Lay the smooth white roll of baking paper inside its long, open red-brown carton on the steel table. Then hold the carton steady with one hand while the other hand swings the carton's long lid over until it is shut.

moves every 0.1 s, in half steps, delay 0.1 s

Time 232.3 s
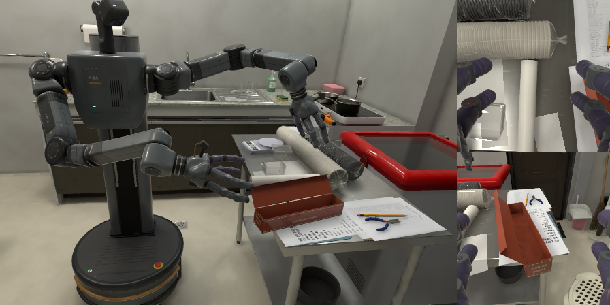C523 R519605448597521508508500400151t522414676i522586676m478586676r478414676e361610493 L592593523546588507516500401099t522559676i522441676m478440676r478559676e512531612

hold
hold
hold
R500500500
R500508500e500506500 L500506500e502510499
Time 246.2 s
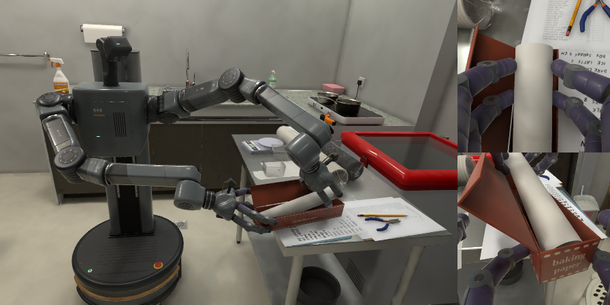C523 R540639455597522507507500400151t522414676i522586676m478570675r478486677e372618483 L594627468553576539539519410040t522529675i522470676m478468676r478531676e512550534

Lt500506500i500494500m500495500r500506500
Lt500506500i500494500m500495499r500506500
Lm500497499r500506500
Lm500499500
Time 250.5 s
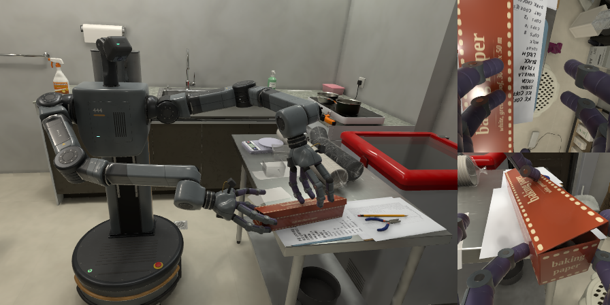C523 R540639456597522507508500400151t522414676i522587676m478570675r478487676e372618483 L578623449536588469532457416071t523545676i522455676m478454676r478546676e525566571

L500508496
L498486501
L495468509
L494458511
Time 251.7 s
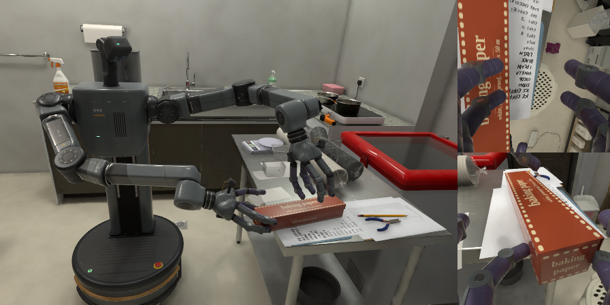C523 R540640456597522507508500400151t522414676i522587676m478571675r478487676e372618484 L578616451537587468532456416076t523548676i522452676m478453676r478548676e524565574

R498500501t500497500m500501500r500497500 L472466521
R490500498t500496499m500502500r500496500 L466458528
R482498493t500496499m500503500r500494500 L462454534500500500500
R466498487t500497499m500510501r500479500 L461454535
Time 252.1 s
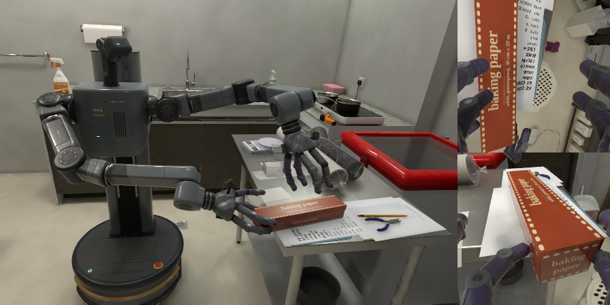C523 R539640455597522507508500400151t522411676i522588676m478573675r478484676e371618483 L572610455537587468532456416108t523564676i522437676m478436676r478563676e524564579

R450496480t500500501m500514501r500466499 L460454533i500499500
R439488474t500502500m500510501r500463499e437500464 L460454533
R433478472r500465499e431494462 L462454532
R432466475t500502500r500470499e433490466 L464458529
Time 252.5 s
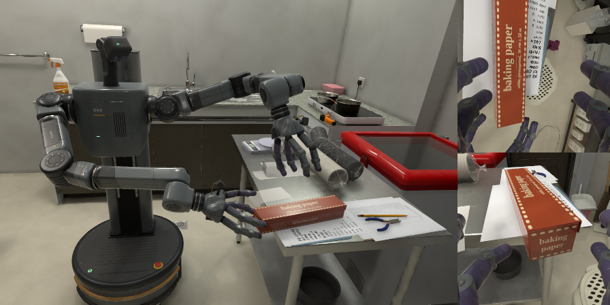C523 R529639451597522507507500400151t522410676i522588676m478587675r478455676e361619477 L564600462537587467531455416109t523565676i522436676m478435676r478564676e520558587

R440458478t500502500r500471499e440488472 L470466526
R456462484t500503500r500479499e456488480 L479474518
R473478492t500502500r500487500 L489486509
R489490496 L497494503
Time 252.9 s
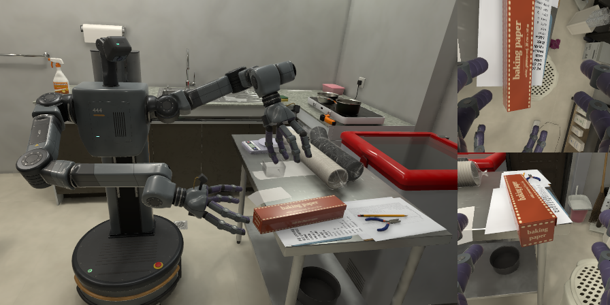C523 R517631446597522507507500400151t522413676i522588676m478587676r478418676e348616471 L557592467537587467531455416110t523565676i522436676m478435676r478564676e517554592

hold
hold
Ri500498500r500501500
hold
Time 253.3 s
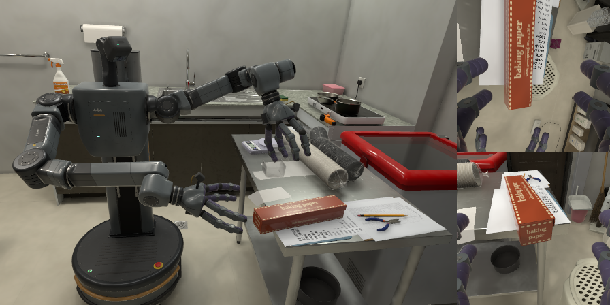C523 R515630446597522507507500400151t522413676i522588676m478587676r478413676e346616470 L557592468537587468532456416110t523565676i522436676m478435676r478564676e517554592

Ri500499500
hold
hold
hold
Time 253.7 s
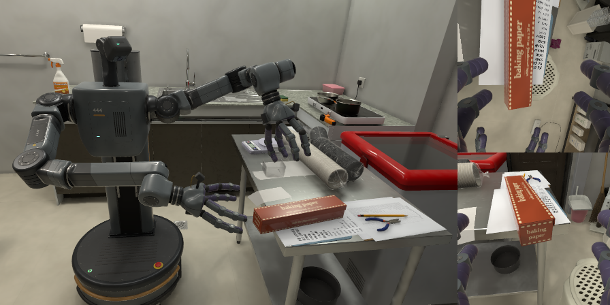C523 R515630446597522507508500400151t522413676i522586676m478587676r478414676e346616470 L557592468537587468532456416110t523565676i522436676m478435676r478564676e517554592

hold
hold
hold
hold
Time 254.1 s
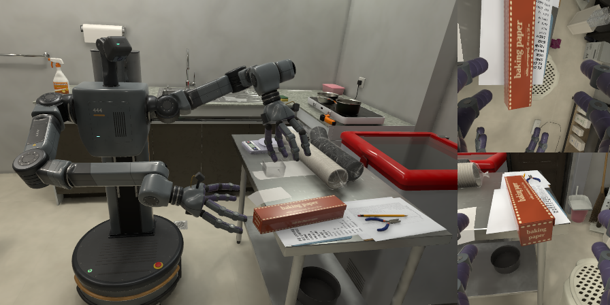C523 R515630446597522507508500400151t522413676i522586676m478587676r478414676e346616470 L557592468537587468532456416110t523565676i522436676m478435676r478564676e517554592

done
